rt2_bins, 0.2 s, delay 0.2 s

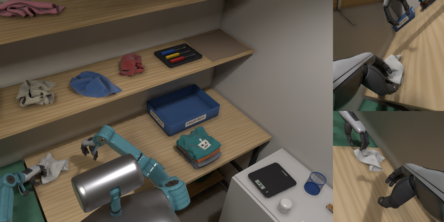R 604 -81 123, -1 5 -100, 92 40 1, 44, tips 15 17 124, 21 76 125, 4 76 125. L 654 172 43, 16 -24 -96, -55 78 -29, 33, tips 15 -23 124, 21 -71 125, 4 -71 125. Base. Camera -441 179 1311, 63 -43 -65, -54 -84 4

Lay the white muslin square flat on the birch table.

0 128 128 128 128 128 128 139 128 128 128 128 128 128 128 128 128 129 129 123 125 125 117 168 128 128 128 128 128 128 128 128 128 128 128 128
